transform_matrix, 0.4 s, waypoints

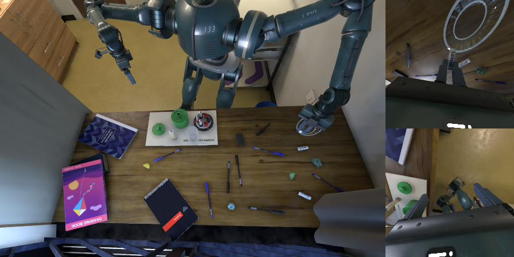R 315 -282 202, 1 0 -100, -65 -76 -1, 110. L 226 558 77, 21 -7 -98, 27 96 -1, 13. Base. Camera 720 321 839, -36 -26 -90, -43 90 -9
right matrix: 0.756 -0.654 0.005 0.315 -0.654 -0.756 0.004 -0.282 0.002 -0.006 -1.000 0.202; gripper: 0.110
left matrix: -0.939 0.273 0.210 0.226 0.264 0.962 -0.068 0.558 -0.221 -0.008 -0.975 0.077; gripper: 0.013
base: 0.000 0.000 0.000

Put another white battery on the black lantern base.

right matrix: 0.757 -0.654 0.007 0.315 -0.654 -0.757 0.005 -0.282 0.002 -0.008 -1.000 0.202
left matrix: -0.687 0.632 0.358 0.263 0.550 0.775 -0.312 0.477 -0.475 -0.018 -0.880 0.087; gripper: 0.000
